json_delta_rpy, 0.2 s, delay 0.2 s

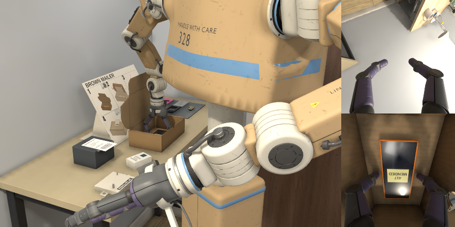R -135 -589 18, 0 0 -100, -52 85 0, 87, tips 0 -52 146, 0 51 147. L 507 263 331, 72 -52 -47, 70 53 48, 47, tips 0 33 146, 0 -32 147. Base. Camera 665 730 666, -52 -79 -33, -83 55 0

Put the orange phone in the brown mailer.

{"right": {"position": {"x": 0.0, "y": -0.2, "z": 7.5}, "grip": 0.72}}
